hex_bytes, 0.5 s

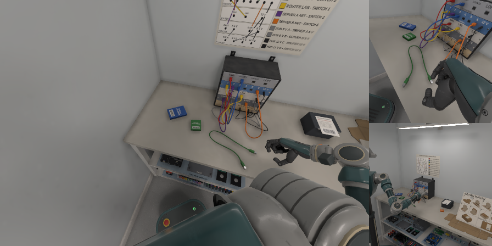R 364 538 207, -42 90 -13, -29 0 96, 14, tips 17 26 107, 17 66 108, 6 44 74, -10 40 66, -21 39 60. Base. Camera 632, 0 82 58, 100 0 0

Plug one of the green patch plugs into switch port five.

8C18758CCA00829415E518008157FB7FF8017F58017FE80380080E8018087FF7FD800800800
